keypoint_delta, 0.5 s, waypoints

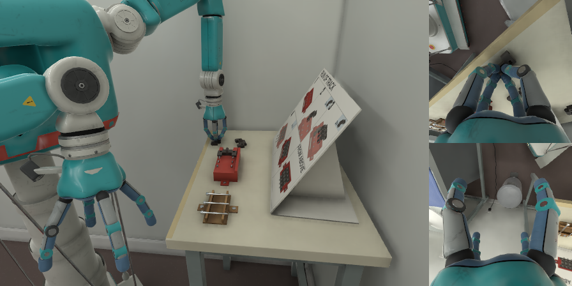R -173 277 280, 3 97 -22, 77 12 63, 126, tips 0 -73 123, 72 0 123, 0 72 123, -72 0 123. L -15 402 900, 1 100 0, 6 0 100, 6, tips 0 12 123, 10 0 125, 0 -8 124, -10 0 124. Base. Camera 426, -2 43 90, 100 5 0

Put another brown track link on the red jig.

R500500500i500500500 L500501500500500493501500505t500487493i480500488m500518489r518500489 B500500500
